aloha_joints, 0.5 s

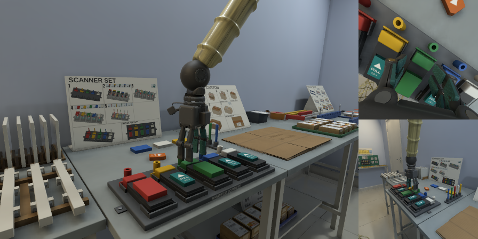R joints 133 19 25 123 -64 -34 56, 602 -130 77, 0 0 -100, 16 -99 0, 65. Torso joints 634. Base. Camera 187 332 297, 71 -68 -19, -69 -72 2
[2.326, 0.323, 0.434, 2.142, -1.125, -0.591, 0.977, 0.58, 0.634, 0.000, 0.000, 0.000]

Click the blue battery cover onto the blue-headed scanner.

[2.203, 0.406, 0.552, 1.937, -1.116, -0.767, 0.483, 0.58, 0.633, 0.000, 0.000, 0.000]
